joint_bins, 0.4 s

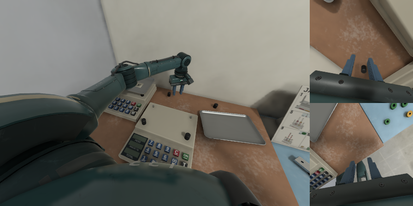R joints 94 71 -75 134 -76 102 76, 312 -261 213, 1 0 -100, -20 -98 0, 34. L joints 79 24 -76 55 76 -90 73, 612 208 84, 2 -1 -100, -69 72 -2, 34. Torso joints 384. Base. Camera 98 45 496, 60 39 -70, 55 -84 0

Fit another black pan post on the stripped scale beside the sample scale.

128 128 128 128 128 128 128 78 122 140 118 126 94 155 115 80 128 128 128 128
